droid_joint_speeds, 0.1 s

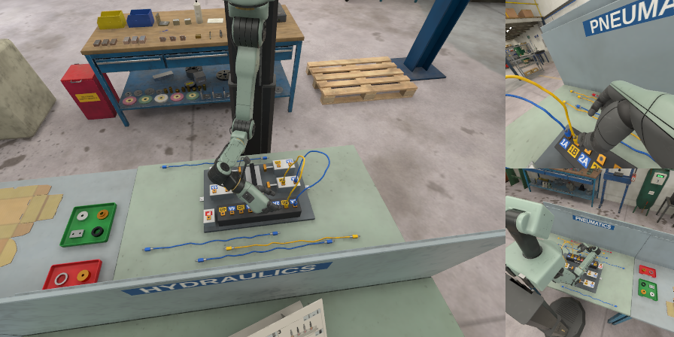R joints 11 15 94 56 -95 -8, 569 129 189, -36 65 -67, 89 46 -3, 26, tips 20 26 149, 20 89 150, 8 53 84, -14 48 78. Torso joints 745. Base. Camera 1073 67 1033, -62 -4 -79, -5 100 -1

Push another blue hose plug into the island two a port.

[0.00, 0.30, 0.52, -0.65, -0.37, 0.08, 0.72, 0.000, 0.000, 0.000, 0.000, 0.000, 0.000, 0.000, -0.006, 0.024, 0.000, 0.000, 0.000, 0.000, 0.000, 0.000, 0.00]
